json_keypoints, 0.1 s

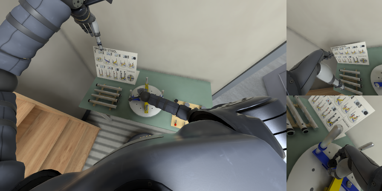R 479 -129 71, 0 0 -100, 100 -10 0, 21, tips 17 21 124, 15 70 125, 7 44 70, -10 41 63, -22 40 57. L 603 25 539, 0 0 -100, -100 0 0, 96, tips 15 12 123, 21 -106 124, 4 -106 125, -13 -107 122, -28 -104 102. Base. Head -20 62. Camera 111 -22 819, 44 -16 -88, -34 -94 0
{"right": {"points": [479.1, -129.2, 191.1, 458.6, -127.1, 71.1, 499.7, -131.1, 71.1], "thumb": [16.8, 20.6, 124.0], "index": [15.0, 69.6, 124.9], "middle": [6.6, 44.3, 69.8], "ring": [-10.0, 41.1, 62.7], "little": [-21.5, 40.0, 57.0]}, "left": {"points": [603.0, 24.5, 659.4, 545.0, 24.5, 539.4, 661.0, 24.6, 539.4], "thumb": [15.1, 12.0, 123.1], "index": [21.1, -105.7, 124.2], "middle": [4.0, -106.2, 125.3], "ring": [-12.5, -106.9, 121.5], "little": [-28.1, -104.4, 102.2]}, "base": [0.0, 0.0, 0.000], "head": [-0.348, 1.082]}

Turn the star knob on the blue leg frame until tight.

{"right": {"points": [479.5, -129.7, 191.2, 460.8, -127.8, 71.2, 498.1, -131.5, 71.2], "thumb": [0.8, 24.6, 124.0], "index": [30.0, 65.6, 124.9], "middle": [6.6, 44.3, 69.0], "little": [-21.2, 40.1, 57.1]}, "left": {"points": [603.0, 24.2, 659.4, 545.0, 24.2, 539.5, 661.0, 24.3, 539.4]}, "head": [-0.345, 1.081]}
